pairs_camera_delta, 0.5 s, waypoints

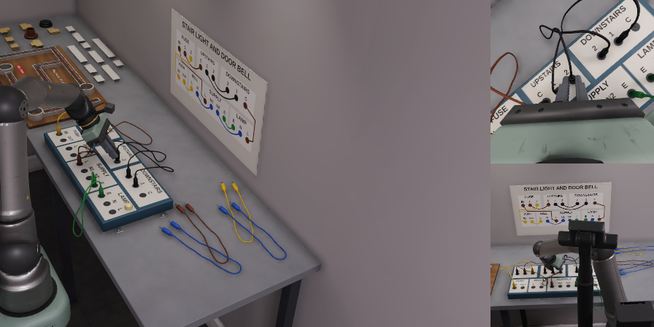R -408 -33 1846, 45 73 51, -4 59 -80, 11. Base. Camera 1168, 9 -80 -59

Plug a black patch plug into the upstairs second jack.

position x=-1 y=+10 z=+7 rotation rx=+0.0 ry=-0.2 rz=+0.1 grip=-11 | base forward=+0 left=+1 turn_left=+0.0
